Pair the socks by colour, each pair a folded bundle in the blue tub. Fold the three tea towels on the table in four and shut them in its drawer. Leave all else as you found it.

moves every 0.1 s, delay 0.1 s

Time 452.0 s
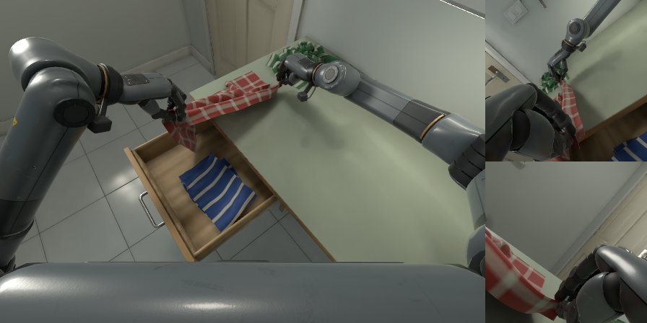C561 R535625398475586544456450575000t516541622i524555625m506553624r487548621e603579285 L459594333511599509426514434000t515450621i525438625m506435623r486440621e394599253 E500560

R497482490509505505500m500492496e515480496 L492493502501499500500
R501487491505507503500t505525489 L494494501500499499500
R508489492504508501500 L494494502500499499500
R508491489504509501500 L493494502501499499500
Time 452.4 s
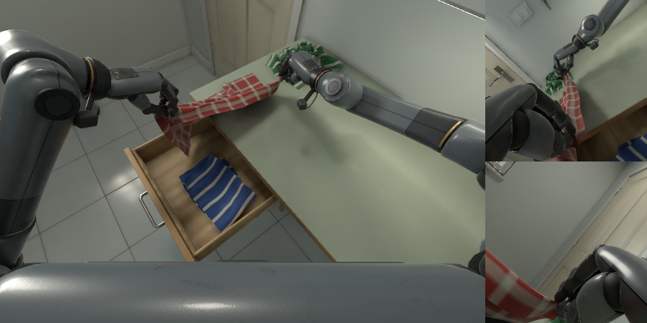C561 R536618395475579556466439571000t515541622i524554626m506553624r487548621e609566285 L456591333511599510427515434000t515450621i525438625m506435623r486441621e394600253 E500560

R507485485505511502500i498480491m500492496 L492492503502499499500
R508481481506513502500 L490490504502498498500
R508479479507514502500e510488491 L489489505
R508479478507514502500e509492490 L490489506501498499500
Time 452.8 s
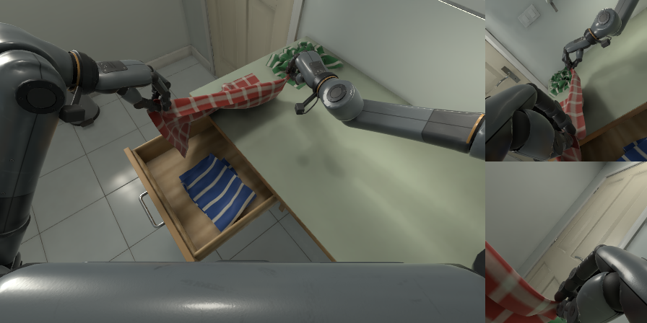C561 R539611388483573566480432571000t515541622i524554626m506553624r487548621e613560282 L452587335513598512429518432000t515450621i525438625m506435623r486441621e393599253 E500560

R509478478506513502500e508493490 L490488507502498499500
R510477477504510501500 L492488509502498498500
R510474475500505500500 L493487512502498498500
R511472474497500500500 L494486514502498498500
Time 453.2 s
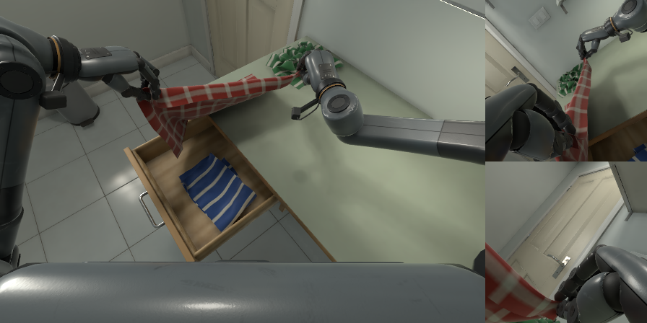C561 R544600378493568573493427568000t515541622i524554626m506553624r487548621e618554276 L448582339515598515431522431000t515450621i525438625m506435623r486441621e393598256 E500560

R513470473496498499500 L495485516502497498500
R512471473495497499500 L497485517503497498500
R510472476495496499500 L499487516503498498500
R509474480494495499500 L499488514502498498500
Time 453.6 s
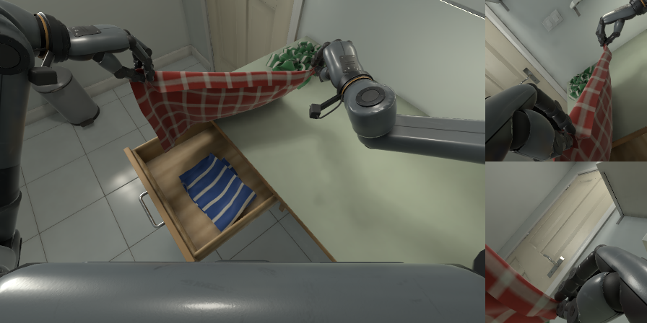C561 R549586365491574567490432573000t515541622i524554626m506553624r487548621e624541263 L446575347518596520434527429000t515449621i525438625m506434624r486441621e393596263 E500560

R508476483491492498500 L500489512502498498500
R506477485490490497500 L500491510503498498500
R506478487489489497500 L500492509
R505480488489489497500 L501492509502499499500
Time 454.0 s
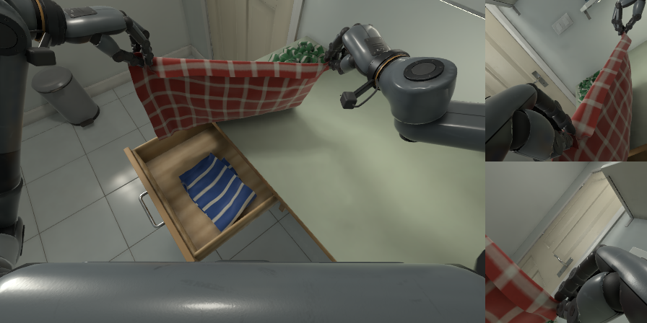C561 R552578359487582556479442579000t515541622i524554626m506553624r487548621e624528250 L447571351520595523437530429000t515449621i525438625m506434624r486441621e394594266 E500560

R504481491490490497500 L501493508502499498500
R503483493491491497500 L501495506502499498500
R501488495493493498500 L501496504502499499500
R500493497496495499500 L501497502
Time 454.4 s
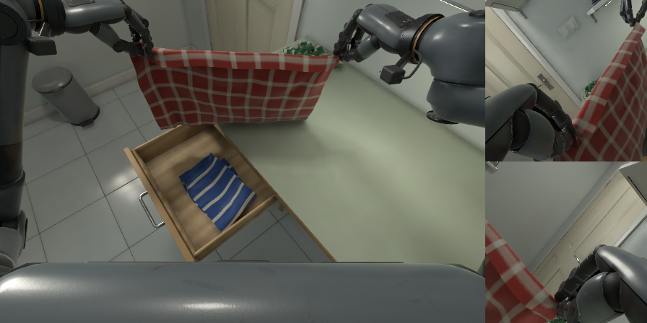C561 R553570354483589542465455582000t516541622i524554626m506553624r487548621e623523243 L447568355522594525438533429000t515449621i525438625m506434624r486441621e395594268 E500560

R500497498498498499500
L500500500500499500500
hold
R500500500500500500500
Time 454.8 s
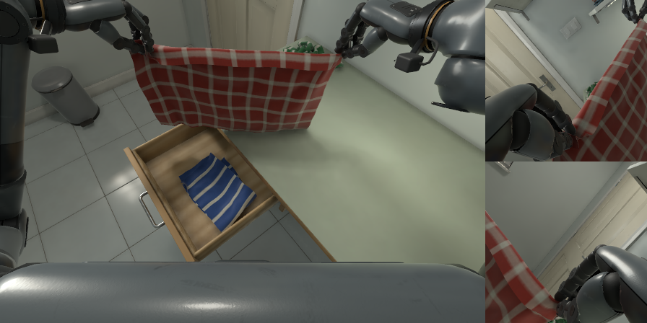C561 R553569354483591539463458582000t516541622i524554626m506553624r487548621e623523243 L448568355522594526439534428000t515449621i525438625m506434624r486441621e395594268 E500560

hold
hold
R501500500 L500499499
hold
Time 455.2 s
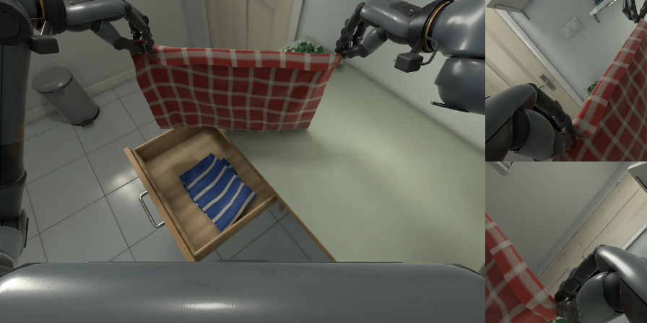C561 R553569354482591539462458582000t516541622i524554626m506553624r487548621e623523243 L448568355522594526439534428000t515449621i525438625m506434624r486441621e395594268 E500560

L500499499
hold
hold
hold
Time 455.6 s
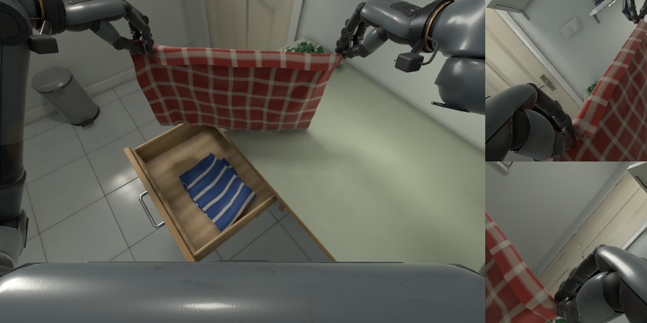C561 R553569354482591539463458582000t516541622i524554626m506553624r487548621e623523243 L448568355522594526439534428000t515449621i525438625m506434624r486441621e395594269 E500560

hold
hold
B499500499
B492500488
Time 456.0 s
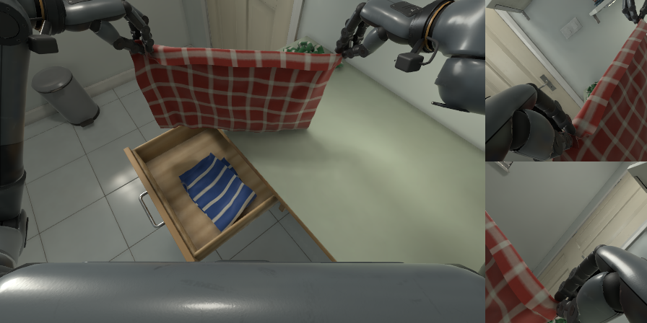C561 R553569354482591539463458582000t516541622i524554626m506553624r487548621e623523243 L448568355522594526439534428000t515449621i525438625m506434624r486441621e395594268 E500560

B482500471
R502498496 B471501452
R504497494 L503497495 B464502441
B463502439
